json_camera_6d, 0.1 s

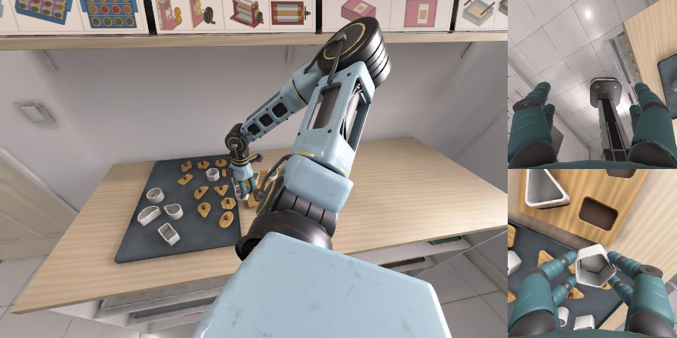R -45 75 635, -1 75 67, 59 54 -60, 39, tips 19 -28 130, 19 28 131, -19 28 131, -19 -29 131. L -528 262 106, 0 74 67, 34 -63 70, 112, tips 19 66 131, 19 -66 131, -19 -66 131, -19 66 131. Base. Head -70 42. Camera 578, 0 -74 -67
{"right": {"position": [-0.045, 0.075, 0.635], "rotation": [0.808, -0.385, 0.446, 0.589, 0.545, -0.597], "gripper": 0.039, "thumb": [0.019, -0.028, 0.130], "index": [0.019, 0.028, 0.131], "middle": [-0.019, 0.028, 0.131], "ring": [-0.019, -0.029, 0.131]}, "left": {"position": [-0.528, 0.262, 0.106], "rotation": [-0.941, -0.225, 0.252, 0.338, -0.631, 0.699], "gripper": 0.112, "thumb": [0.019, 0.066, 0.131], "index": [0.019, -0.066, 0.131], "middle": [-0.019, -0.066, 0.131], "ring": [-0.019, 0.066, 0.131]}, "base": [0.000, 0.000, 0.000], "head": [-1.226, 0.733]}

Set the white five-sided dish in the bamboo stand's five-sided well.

{"right": {"position": [0.019, 0.055, 0.657], "rotation": [0.745, -0.446, 0.496, 0.667, 0.502, -0.550], "gripper": 0.024, "thumb": [0.019, -0.018, 0.128], "index": [0.019, 0.011, 0.126], "middle": [-0.019, 0.010, 0.126], "ring": [-0.019, -0.011, 0.126]}, "left": {"position": [-0.528, 0.263, 0.106], "rotation": [-0.941, -0.227, 0.250, 0.338, -0.630, 0.700], "gripper": 0.112, "thumb": [0.019, 0.066, 0.131], "index": [0.019, -0.066, 0.131], "middle": [-0.019, -0.066, 0.131], "ring": [-0.019, 0.066, 0.131]}, "base": [0.000, 0.000, 0.000], "head": [-1.225, 0.733]}
